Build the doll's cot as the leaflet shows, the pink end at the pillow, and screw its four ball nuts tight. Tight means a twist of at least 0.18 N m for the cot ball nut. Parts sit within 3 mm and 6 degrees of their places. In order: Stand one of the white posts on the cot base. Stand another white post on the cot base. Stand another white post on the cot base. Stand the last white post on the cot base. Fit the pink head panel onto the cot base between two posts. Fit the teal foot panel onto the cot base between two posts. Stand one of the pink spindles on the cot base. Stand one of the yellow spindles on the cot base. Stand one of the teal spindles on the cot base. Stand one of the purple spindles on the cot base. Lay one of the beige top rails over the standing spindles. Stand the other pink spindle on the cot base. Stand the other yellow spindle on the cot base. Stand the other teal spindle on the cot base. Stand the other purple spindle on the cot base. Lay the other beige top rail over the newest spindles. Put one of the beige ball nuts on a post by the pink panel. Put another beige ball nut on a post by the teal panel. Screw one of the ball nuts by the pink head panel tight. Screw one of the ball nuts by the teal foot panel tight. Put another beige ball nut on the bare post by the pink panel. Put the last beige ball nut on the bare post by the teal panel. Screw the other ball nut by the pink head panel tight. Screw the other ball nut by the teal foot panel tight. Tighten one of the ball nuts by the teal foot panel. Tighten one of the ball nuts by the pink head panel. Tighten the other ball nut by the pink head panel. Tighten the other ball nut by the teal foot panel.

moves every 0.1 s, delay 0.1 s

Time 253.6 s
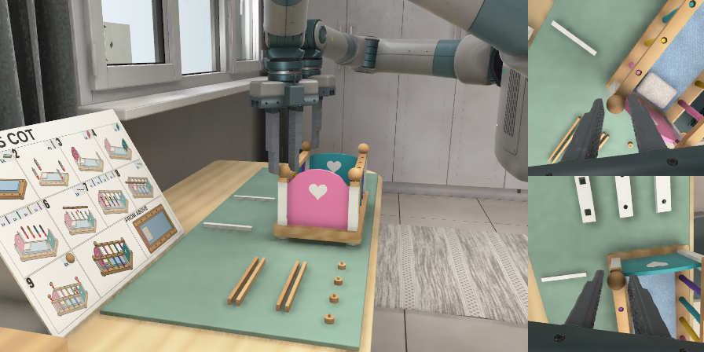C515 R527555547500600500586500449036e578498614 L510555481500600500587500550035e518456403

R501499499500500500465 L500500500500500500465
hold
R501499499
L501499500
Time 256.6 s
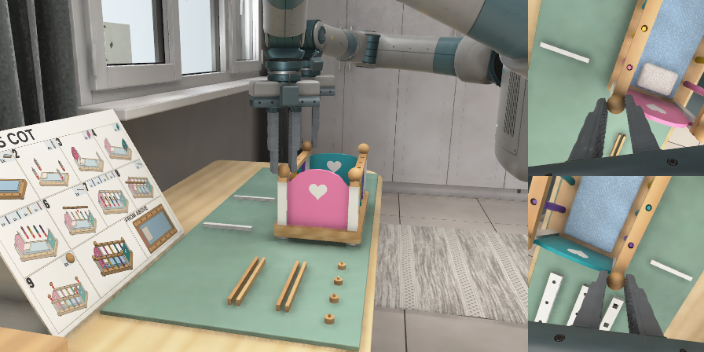C515 R527555547501600500400501499025e578494614 L510555482500600500599500514026e516459402

L501500499500579500500
L501500499500579500500e493520496
L501500500500579500500
L501500500500579500500e494519497
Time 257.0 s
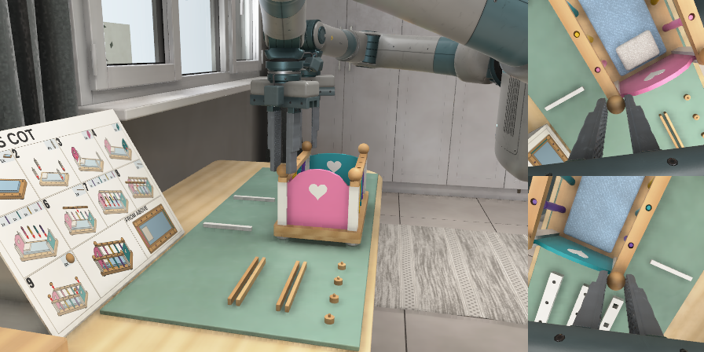C515 R527555547501600500400501499025e578494614 L510555482500600500575500434026e514465399

L500500500500579500500e495517498
L500499500500579500500
R501499499500500501500 L500499500500575500500e496515498
L501499500501555500500
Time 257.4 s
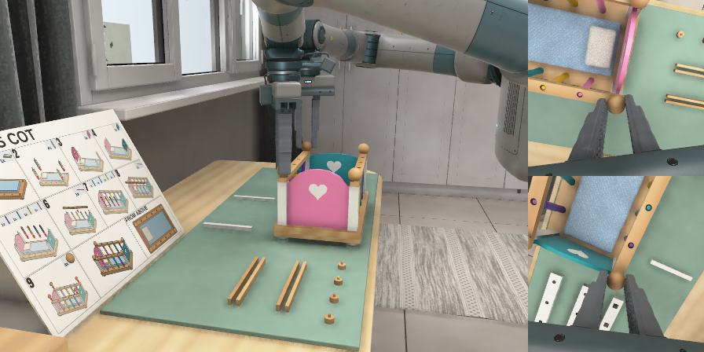C515 R527555547501600500400501499025e578494614 L510555482500600500499500400026e513471399

L501499500501532500500
hold
hold
hold
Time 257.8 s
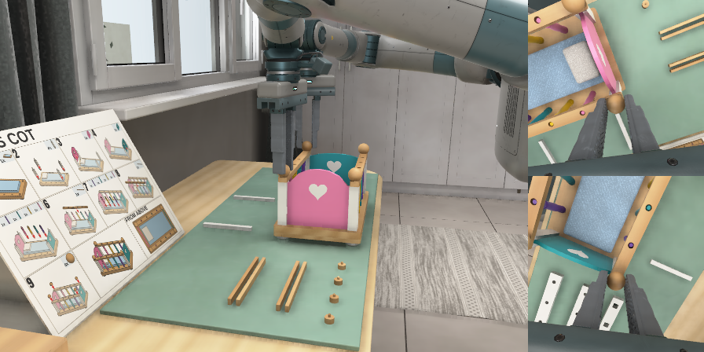C515 R527555547501600500400501499025e578495614 L510555482500600500453500411026e512473398

hold
L501499500500501500500
R500499499500501500500 L501499500500502500500
R500499499500502500500
L501499500500503500500
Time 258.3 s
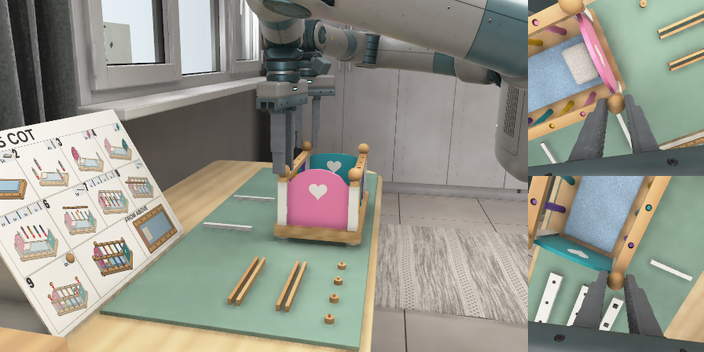C515 R527555547501600500400501499025e578495614 L510555482500600500452500412025e512473398

R501499499500502501500
hold
hold
hold
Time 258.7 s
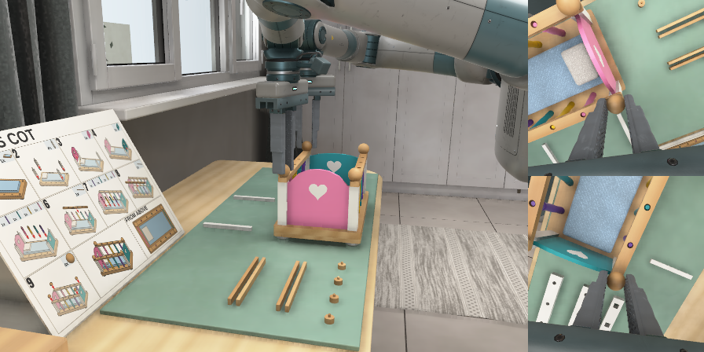C515 R527555547500600500400500501025e578495614 L510555482500600500450500413025e512473398

R500499499500501500500
R500499499500502500500 L501499500501502500500
hold
R501499499500502500500 L501499500500503500500
L501499500500502500500
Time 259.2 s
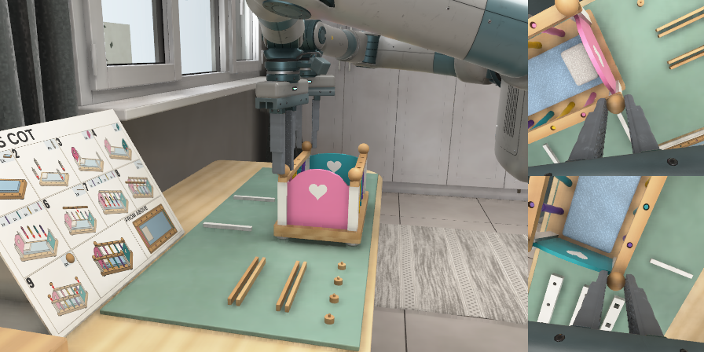C515 R527555547501600500400501502025e578494614 L510555482500600500449500414025e512473398

hold
hold
R501499500500502500500
L501499500501502500500
R501499500500503500500
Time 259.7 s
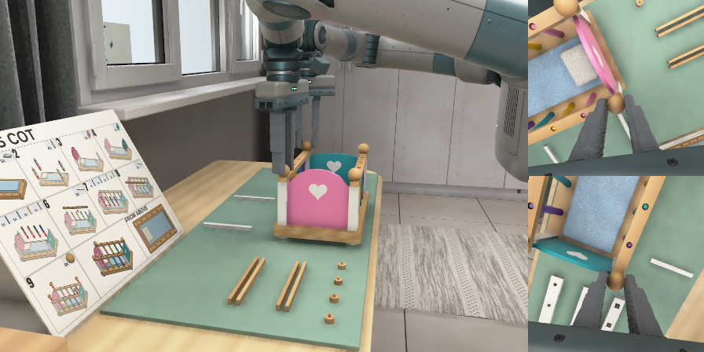C515 R527555547501600500400500503025e578494614 L510555482500600500448500415025e512473398

L501499500500503500500
hold
hold
hold
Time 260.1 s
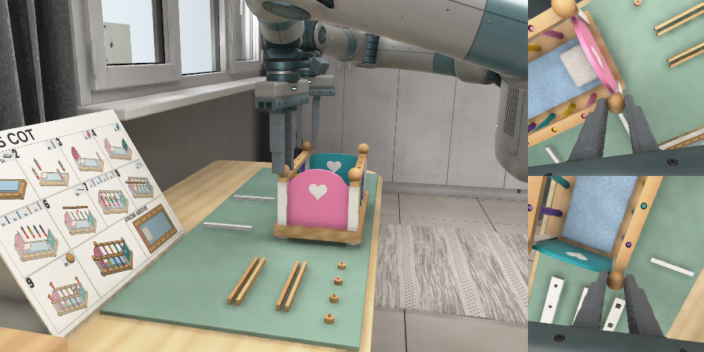C515 R527555547501600500400501505025e578494614 L510555482501600500446500416025e512474398

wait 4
R501498500
hold
hold
R501498500500501500500
R501498500500502500500 L501500500501502500500
R501498500500503500500
L501500500500503500500
hold
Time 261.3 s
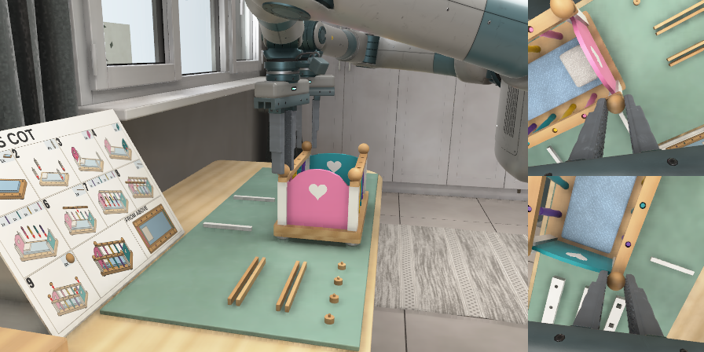C515 R527555547501600500400501507025e579495614 L510555482501600500445500417025e512474398

hold
hold
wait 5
R501498500500501500515 L501499499500500501515
R501498500500501500506e500497500 L501499499500500501506
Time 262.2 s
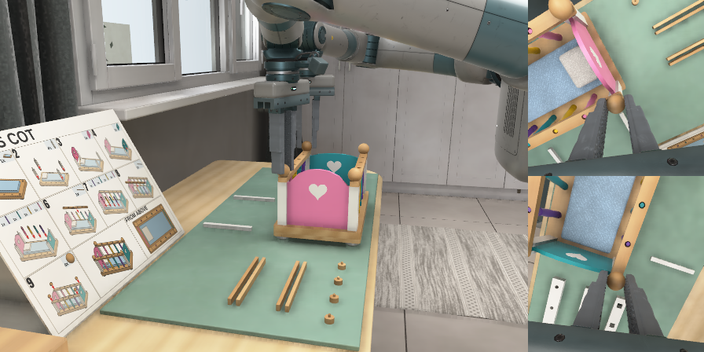C515 R527555547501600500400501508025e579494614 L510555482501600500444500417025e512474398

L501499499
R501499499
hold
hold
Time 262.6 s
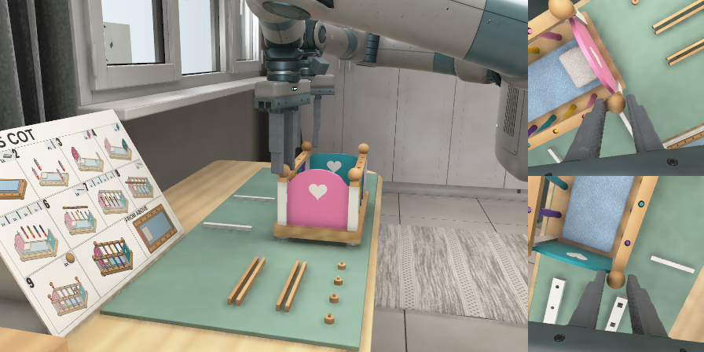C515 R528554547501600500400501508031e579493614 L510555482500600500444500417031e512474398

R501499499500488501500 L501499500501489500500
R501499499500467501505 L501497499501470500500e502494501
R501499499500447500500 L501496499500452500505
R501499499500435500500 L501495499500442500500
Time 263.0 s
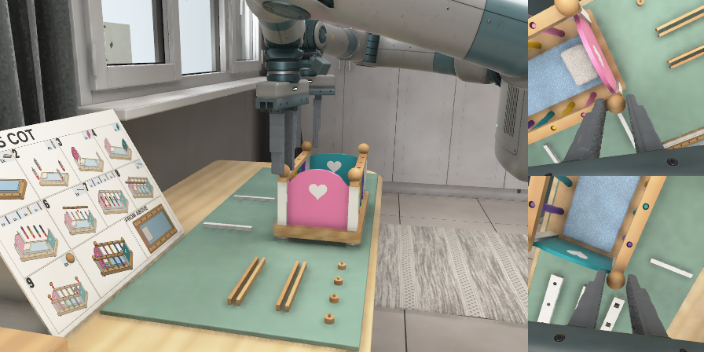C515 R527554547500600500400500496033e579494614 L510555482500600500453500412031e512473398

R501499500500431500497 L501496500500437500500e503487504
R501499500500429500500 L501497499500436500500e504486504
R501499500500428500500 L501499500500435500505
R501500499500428500500e498503499 L501501499500435500505e504487504
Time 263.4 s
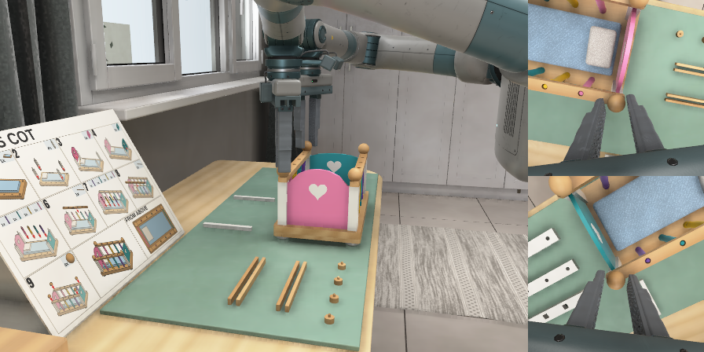C515 R527554547500600500428500430033e578495614 L510553482500600500518500402031e513469399

R501499499500428500500 L501502499500435500497
R501499499500428500500 L501503499500435500500
R501499499500428500500 L501503499500446500500e503490505
R501499499500428500500 L501501500500465500500
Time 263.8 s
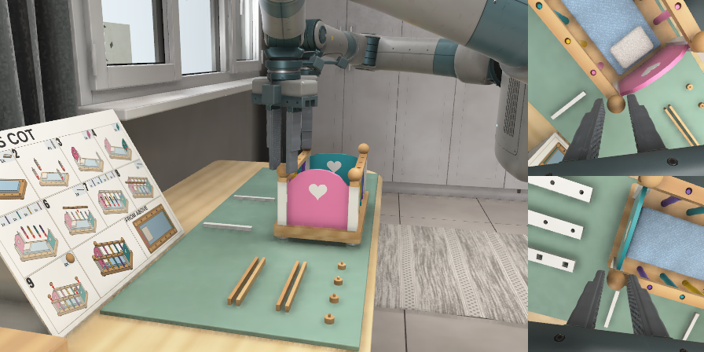C515 R528555547500600500500500400033e578496614 L510554482500600500578500438033e514465400

R501499499500440500500
R501499499500461500500
R500499499500481500467 L501499499500498500467
hold
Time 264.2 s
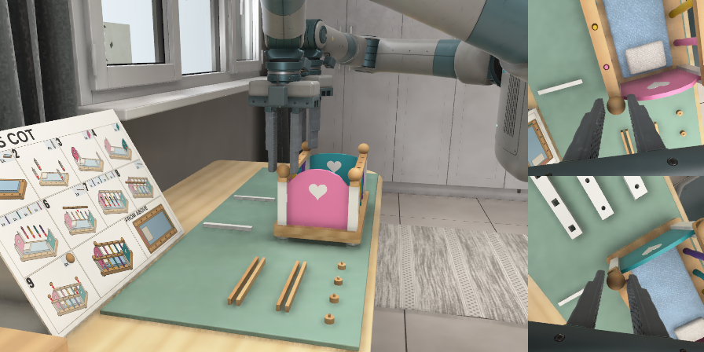C515 R528555547500600501563500422033e578498614 L510555482500600500593500464033e515462401

hold
hold
L501499499500513500500
L501499499500536500500
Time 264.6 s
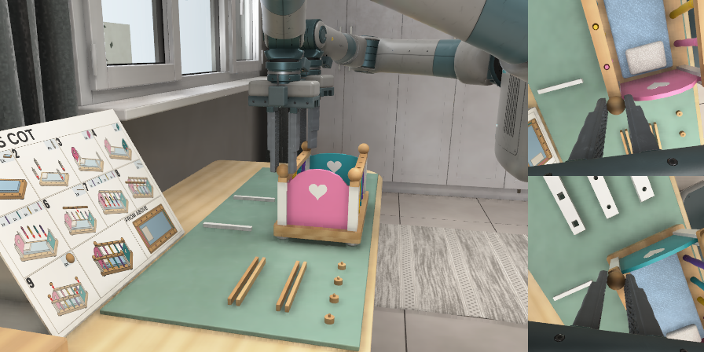C515 R527555547500600500567500426025e578498614 L510555482500600500593500464025e515462401

L501499499500558500500e494516496
L501500499501571500500
L501500499500576500500e494518496
R501499499 L501500499500578500500
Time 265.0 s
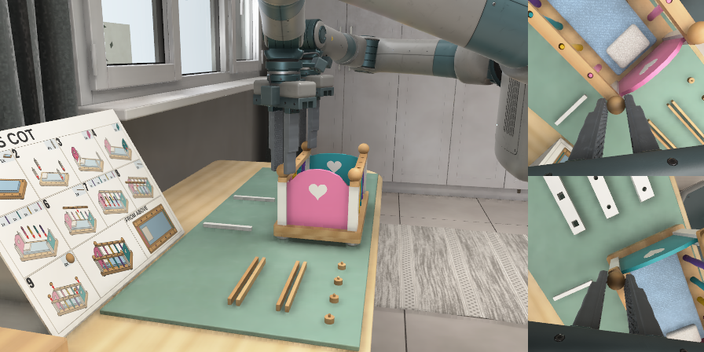C515 R527555547501600500567500426025e578498614 L510555482500600500557500418026e514466399

L501500499500579500500e495517498
L501500500500579500500
L501499500501579500500e496515498
L501499500501579500500
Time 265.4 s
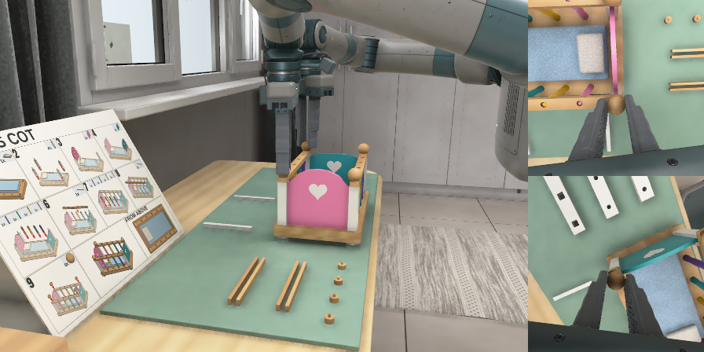C515 R527555547500600500567500426025e578498614 L510555482500600499475500403026e512471398

L501499500501579500500e497513498
L501499500501579500500
R501499499500512500500 L501499500500566500500
R501499499500534501500e500498500 L501499500500543500500
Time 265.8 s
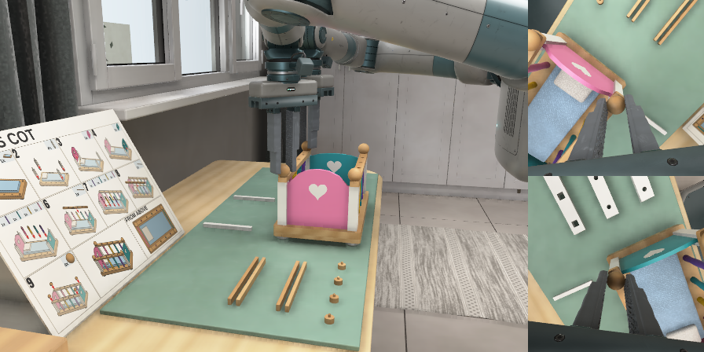C515 R528555547500600501567500426025e578498614 L510555482500600500410500456026e511475398

R501499500500555501500 L501500499500522500500
R501499500500568500500
R501499500500572500500e501495501
R501499500500575500500
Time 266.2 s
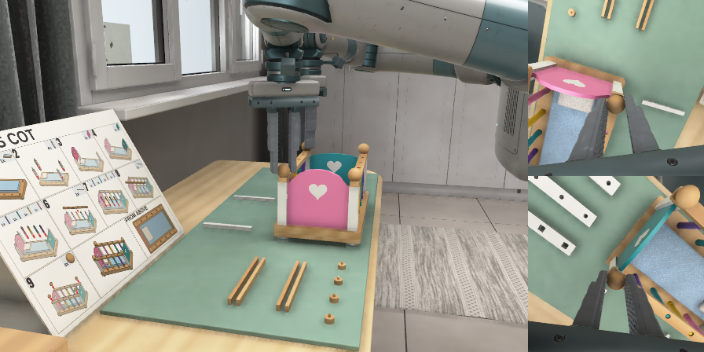C515 R528554547500600500517500401026e578497614 L510555482500600500402500481025e511478397

R501499500500575500500
R501499500500577500500
R500499500500578500500
R500499500501577500500e499495499
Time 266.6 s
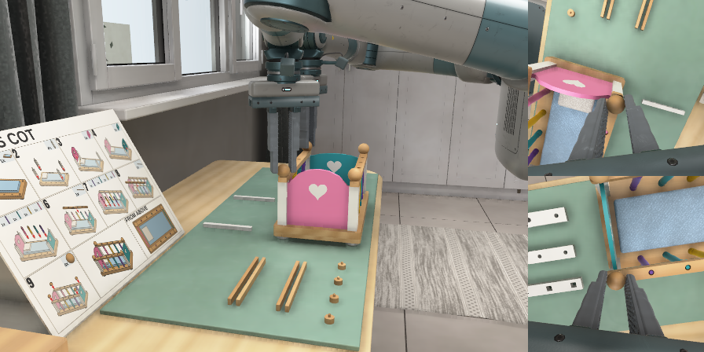C515 R528555547500600499439500421026e579496614 L510555482500600500402500482025e511477397

R501499499501576500500
R501499499501576500500
R501499499500572500500
R501499499500553500500e500497500
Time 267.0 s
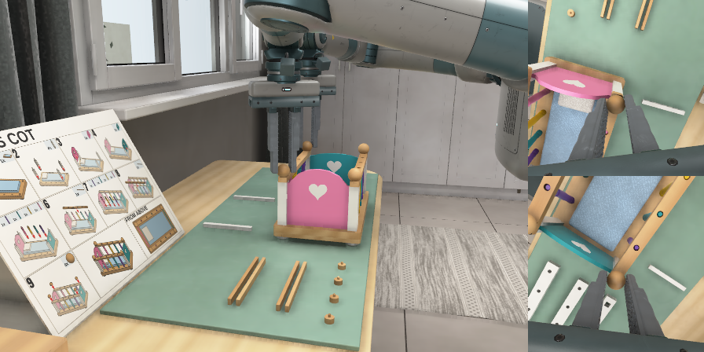C515 R528555547500600500400500492026e579494614 L510555482500600500402500482025e511478397

R501499499500530500500
hold
hold
hold
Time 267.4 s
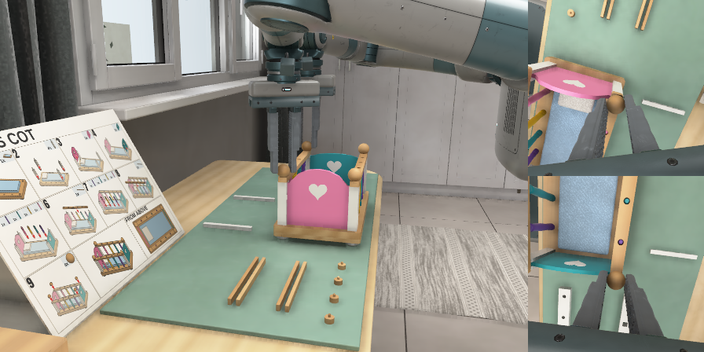C515 R528555547500600500404500527025e579493614 L510555482500600500402500482025e511478397

hold
R500499499500501500515 L501500500500500500515
R500499499500501500506 L501500500500500500506
hold
R501499500
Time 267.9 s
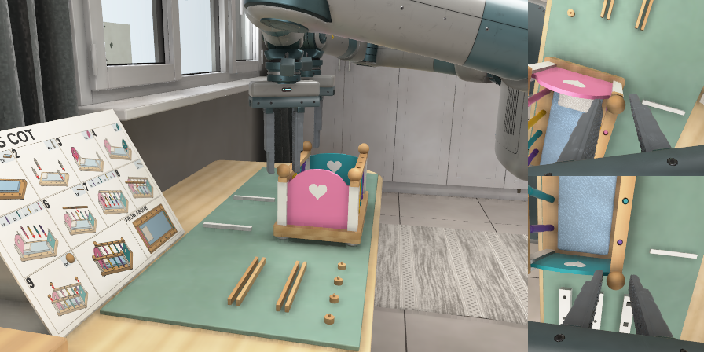C515 R527555547500600500404500528031e579493614 L510555482500600500402500482038e511478398

R501497500 L501497499
R501490500 L501490499
R502480499 L501480499
R505465498 L503463499e506480499
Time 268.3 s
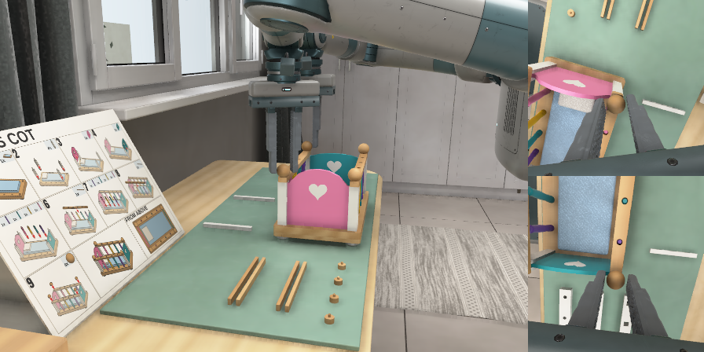C515 R527554547500600500404500528031e579493614 L510554482500600500402500482031e511477397

R509454497500496500500 L507452498500497500500e508474498
R513458496500478500500 L514455496500482500500e510470497
R517471495500458500504 L521466494500464500504e510471496
R520485494500442500500 L529481491500448500500e511472495
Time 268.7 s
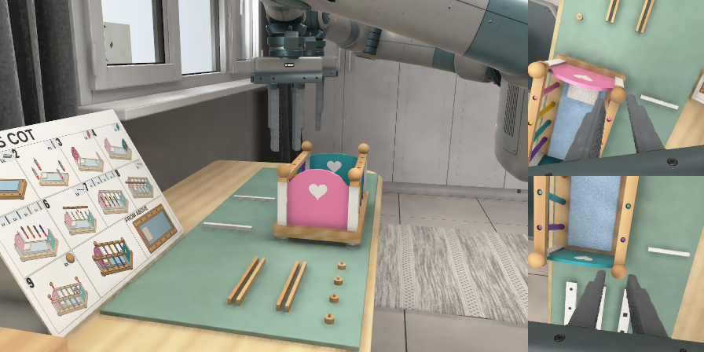C515 R529542547500600500402500522031e579487614 L512542481500600500403500477031e513470397

R523492494500435500500 L534491490500439500500e511475494
R526496493500432499500 L538496490500435499500e511475495
R528498493500432499500 L540498489500433499500e512474496
R528499493500431500500 L541498489500432499500e513472497
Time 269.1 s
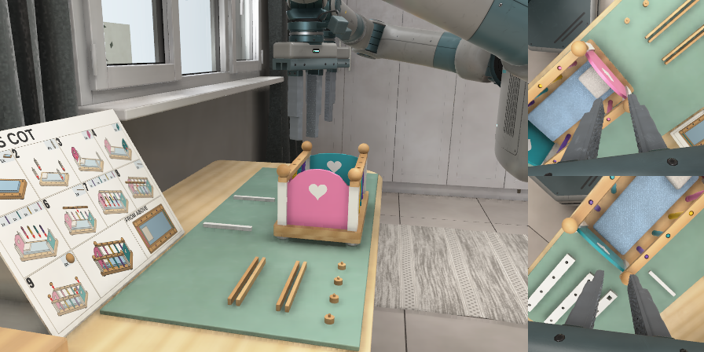C515 R536538545500600500410500457035e581487615 L521537479500600500434500425035e517461395

R528499493500431500503 L541498489500432499500e515471499
R528498492500431500500e506496504 L540499489500432499500e516471500
R528499492500431500497e506493503 L538502489500433500500e516471503
R528499492500431500500e505496503 L534511490500442500500e512478506
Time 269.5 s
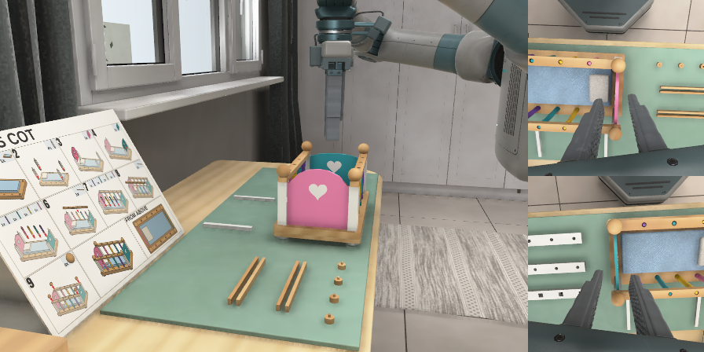C515 R545538543500600500465500406038e582489616 L534537476500600501503501400035e522451394

R528499492500431500500e503504502 L528519492500453499500e506487509
R527500493500431499500e500508501 L519525494500470499500
R525502493500432499500 L510525496
R524508494500438499500 L505519498
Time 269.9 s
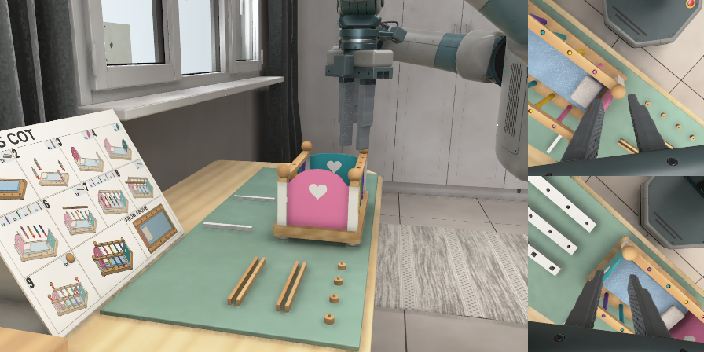C515 R554538540499600500540500408035e584488617 L543542473499600501556501417035e525445396

R522515494500447500500
R516520495500464500500
R511523497
R506517498
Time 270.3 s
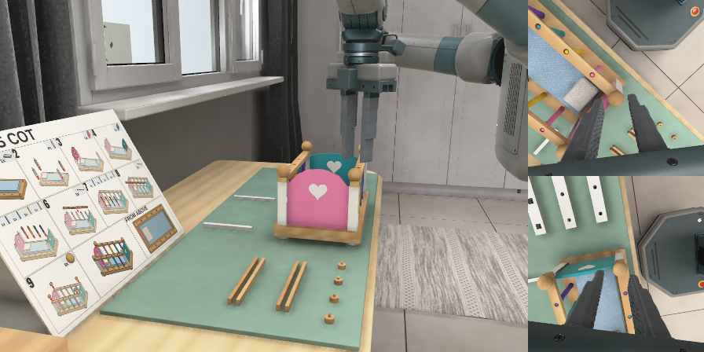C515 R560542539500600500585501448035e583494618 L544547473500600500560500420035e524446398

R503510499
R501503499500499500500 L501499499
hold
hold
